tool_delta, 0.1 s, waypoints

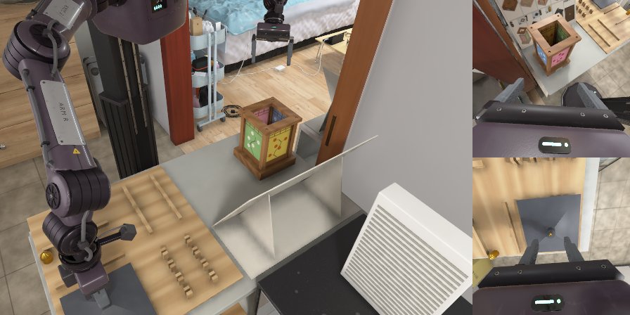R -254 695 348, 0 100 0, 57 0 -82, 51. L 145 547 1107, -3 76 -64, -100 0 5, 110. Base. Camera 814, 3 67 74, 100 -4 0

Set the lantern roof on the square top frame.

R500500500500500500500 L500500500500500500500 B500500500
